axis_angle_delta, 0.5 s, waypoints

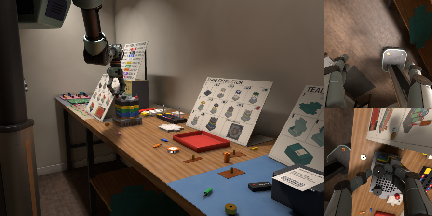R 581 -168 181, 0 0 -100, 83 -55 0, 26, tips 0 -22 145, 12 21 146, -12 21 147. L 367 309 221, 0 0 -100, 0 -100 0, 126, tips 0 75 145, 12 -74 147, -12 -74 147. Base. Camera -797 -615 350, 97 13 -18, 14 -99 0

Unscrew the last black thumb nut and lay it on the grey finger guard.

right position: 0.2 0.2 0.0; rotation: 0.00 -0.01 -1.00 66.6; gripper: 2.5; thumb: 0.0 0.0 0.0; index: 0.0 0.0 0.0; middle: 0.0 0.0 0.0
left position: -0.1 -0.1 0.0
base: 0.0 0.0 0.0
